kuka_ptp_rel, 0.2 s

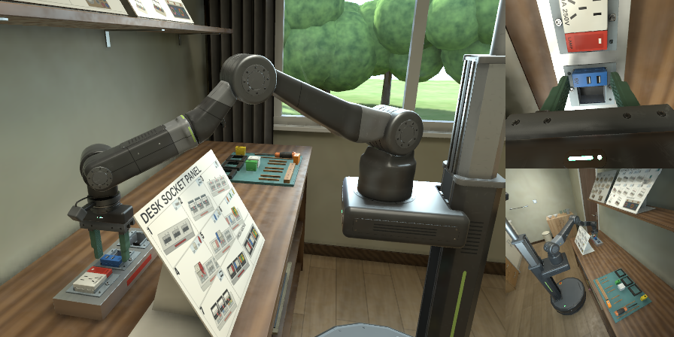R joints -34 77 34 0 69 123, 702 350 69, 0 0 -100, 100 1 0, 59. Torso joints 520. Base. Camera 216 1038 541, 20 -93 -32, -98 -21 0

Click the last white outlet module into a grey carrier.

PTP_REL {A1 0.77, A2 -2.43, A3 3.24, A4 -0.23, A5 -0.92, A6 -0.67}
GRIP(61.6)
